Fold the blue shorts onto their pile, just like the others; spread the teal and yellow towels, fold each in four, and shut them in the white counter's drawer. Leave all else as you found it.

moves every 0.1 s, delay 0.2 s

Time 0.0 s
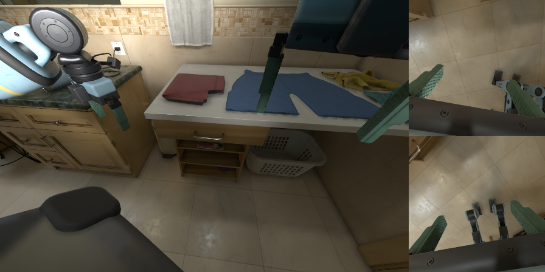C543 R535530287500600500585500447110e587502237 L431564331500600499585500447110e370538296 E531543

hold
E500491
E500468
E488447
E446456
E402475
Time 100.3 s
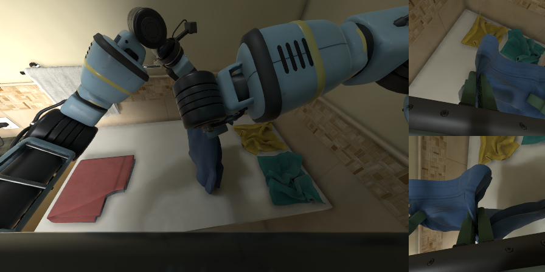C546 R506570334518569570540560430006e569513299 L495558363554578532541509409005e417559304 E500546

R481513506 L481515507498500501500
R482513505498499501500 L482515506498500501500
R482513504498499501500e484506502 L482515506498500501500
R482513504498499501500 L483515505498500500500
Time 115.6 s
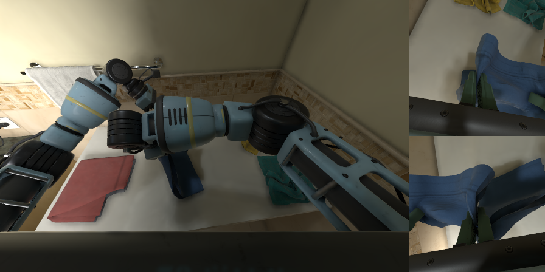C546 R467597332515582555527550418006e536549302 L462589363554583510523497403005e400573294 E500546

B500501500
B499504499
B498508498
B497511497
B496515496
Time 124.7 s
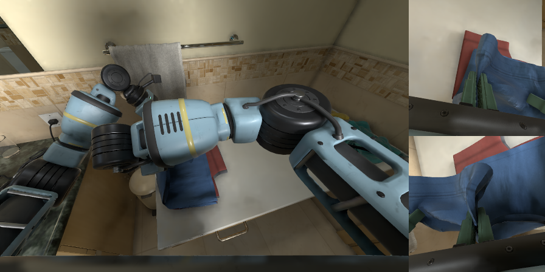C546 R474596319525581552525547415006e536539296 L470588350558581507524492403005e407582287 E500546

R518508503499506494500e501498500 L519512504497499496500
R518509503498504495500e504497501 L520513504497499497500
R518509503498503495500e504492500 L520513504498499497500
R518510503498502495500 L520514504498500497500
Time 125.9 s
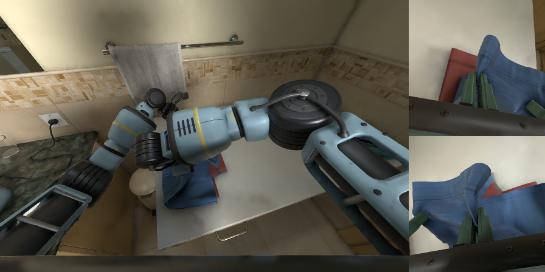C546 R497609323549577541522535409006e542540298 L494607355569572498523476406005e425587289 E500546

R508518502498499502500 L508521501498501502500
R507519501498499502500 L507522501498501503500
R506519501498499502500 L506522500498500503500
R504515501498499502500 L504519500499500502500
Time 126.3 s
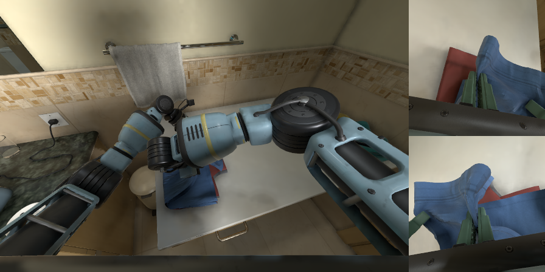C546 R500617323548578539522532408006e546545299 L498616356567574495522473406005e430588289 E500546

R502512500 L502514500499501501500
R501506500499500501500 L501507500
hold
hold
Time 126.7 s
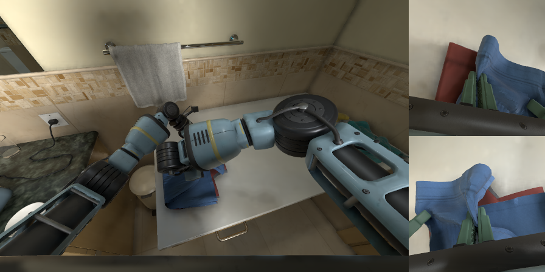C546 R502623324546580538523531408006e547547299 L500623356565575493522472407005e433588289 E500546

R500500500
hold
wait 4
R501501501500500502500 L500501501499500503500
R502502502500499503500 L501502503499501505500
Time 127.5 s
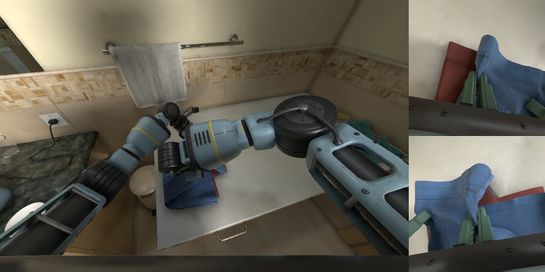C546 R502623324545581538522531407006e548547299 L500623356565575493522472407005e433588289 E500546

R503502502499498504500 L502502504499502506500
R502502502499498504500 L501504503499502506500
R502502502499499504500 L502503503499501506500
R502502502499499504500 L501502503499501506500
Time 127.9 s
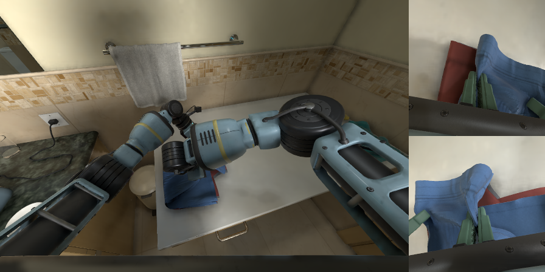C546 R503624325540583538523531408006e551547300 L500624357559580491523472407005e437583292 E500546

L501501502499501504500
hold
hold
hold
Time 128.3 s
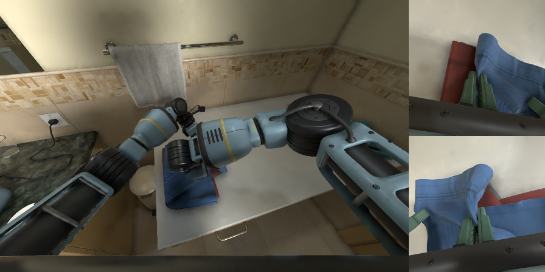C546 R503625325536585538523531408006e554547300 L501625358554584489523472407005e441580293 E500546

hold
R501501499500500501532 L500500501500500500528
R501501498 L499499502
R502500496 L499498503
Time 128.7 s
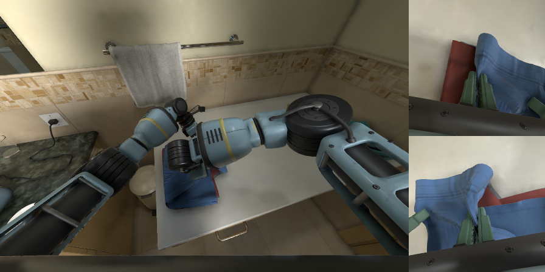C546 R504625325536585538522532408010e555547300 L501625358554584489523472407013e441580293 E500546

R502499495499500500540 L499499504500500499533
R501498495499500500540 L500498504
R501498494 L499498504
R501498494 L499498503
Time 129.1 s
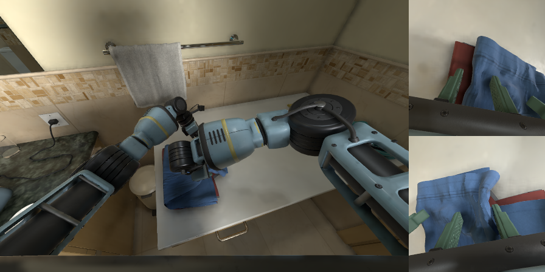C546 R504624323536586537522531408066e556547300 L500624360555583489523472407060e442578294 E500546

R502498495 L499498503
R502497495 L499497503
R502497495 L499497503
R501497496 L500497502
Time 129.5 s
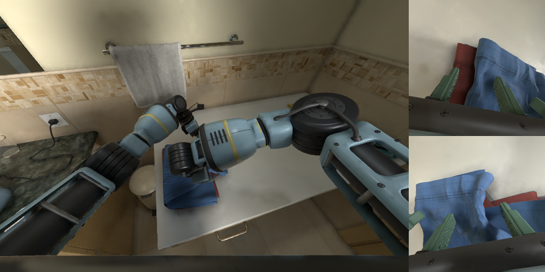C546 R505623321535586537522531408078e556546300 L500623361555583489523472407061e443575295 E500546

L500498502
R500499499
hold
hold
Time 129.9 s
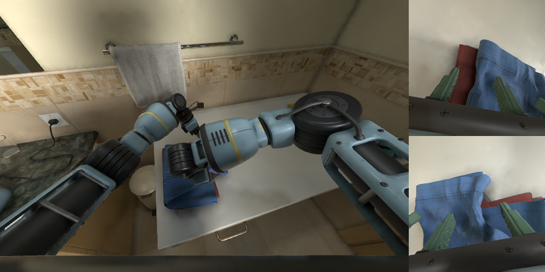C546 R505622319536586537522531408078e557546300 L500623362555583489523472407061e444574295 E500546

R499491496 L498490502
R498481492 L496480505
R497472490500500499500 L492471505501501500500
R498467490500498499500 L489468503501500501500
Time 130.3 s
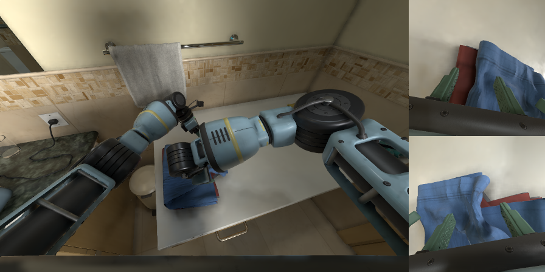C546 R505618318535586537522531408078e557543300 L499618363555583489523472407061e444572296 E500546

R501469493499494499500 L486469500501495501500
R504473498497490499500 L484473496502490501500
R507475502496488498500 L479476491502487501500
R512475504496487498500 L473475486502486501500e457518489
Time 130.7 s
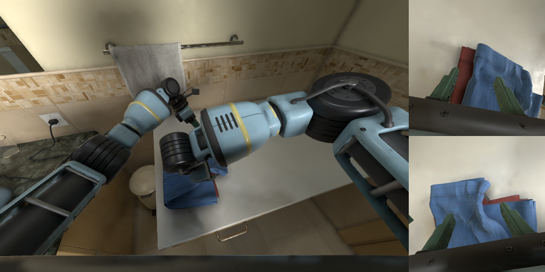C546 R505605315533586539531529409078e560535300 L493605363554584495530475408061e434573296 E500546

R516476505496486498500 L469476482502487501500
R519478505496486498500 L467478479503487501500
R521480506496486499500 L466480478503486501500
R522484506496487499483 L466482478502487501500
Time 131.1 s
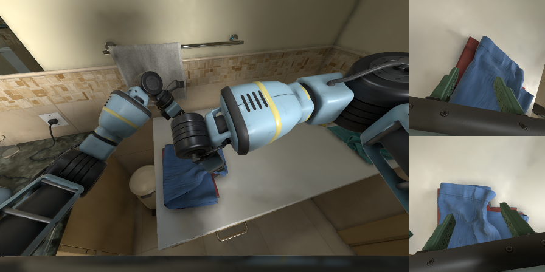C546 R512594317528588540550522416078e571528298 L480594355552585510549480415061e416581290 E500546

R522486507497486498500 L467483479502487501500
R522488508497486498500 L468486479501487502500
R523489509496485497500 L469488480500487502500
R524490511496485497500e529493488 L470488480499487503500e472496486
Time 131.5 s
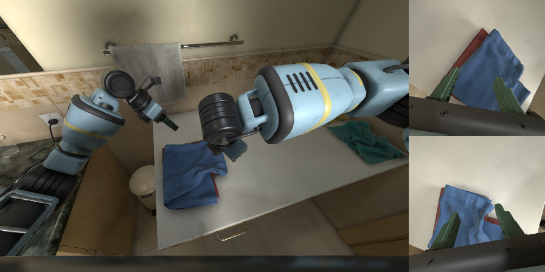C546 R521588320521589540567517428061e585524295 L465587345546586523566484427061e402584283 E500546

R525491514497485497500 L470488479499487503500e468488486
R527492516497484496500 L470488478499487503500e466485484
R528493518496484496500 L470490478499487503500e466482482
R530493520496484497500 L470492477499487503500e470485480
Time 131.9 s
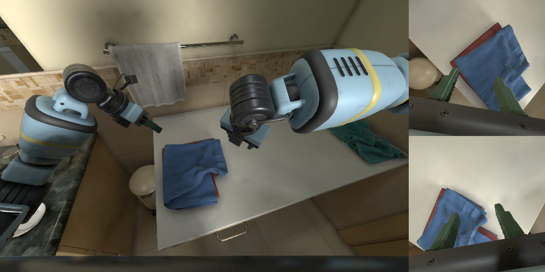C546 R532584325516591539583509445061e598522289 L452582336537588531580487442061e388580276 E500546

R531495521497484497500 L471493477499488503500e474488479
R533496522497485496500 L471494476499488503500e472483477
R528498520497487497500 L475495480499489502500e475483478
R521499515498490498500 L481497484499492502500e483489483
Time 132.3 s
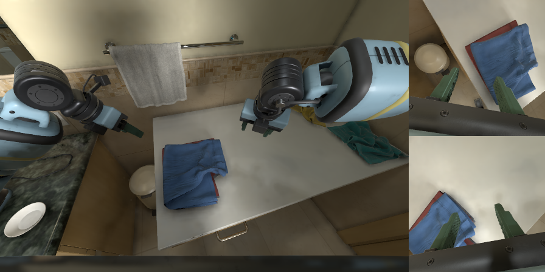C546 R546581334511592537594502466061e610524282 L439579325526589536591490459061e375573266 E500546

R513500509499494498500 L489499491499495501500
R505500504 L496500497
L499500500500500500500
R499500500500500500500
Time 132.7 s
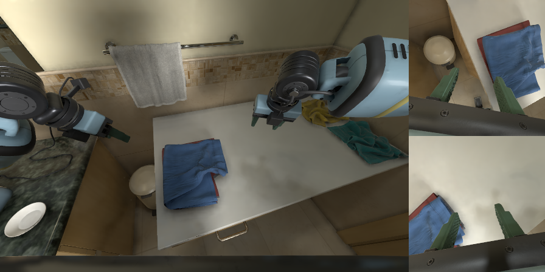C546 R552581339510593536597500475061e613525280 L434578321522590537594491467061e370570261 E500546

hold
R500500500 B500499500
B501496500
B502493500
